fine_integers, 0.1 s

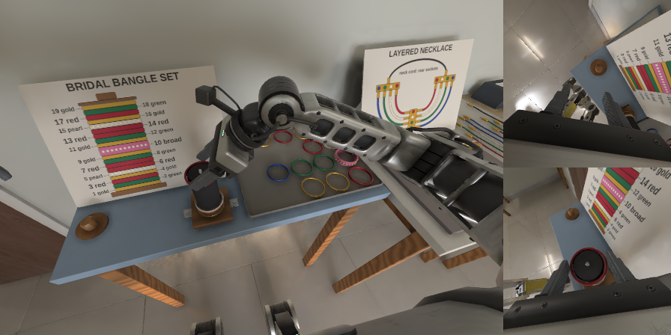R 391 37 157, 14 69 -71, 98 -20 0, 68. L 357 354 227, 0 0 -100, 70 -71 0, 60. Base. Head -11 48. Camera 117 -16 452, 65 -13 -75, -20 -98 0
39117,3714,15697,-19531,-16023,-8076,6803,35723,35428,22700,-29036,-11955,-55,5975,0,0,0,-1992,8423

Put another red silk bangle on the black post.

39106,3716,13149,-19541,-16009,-8072,6194,35724,35427,22698,-29036,-11954,-55,5975,-1,2,3,-1998,8421
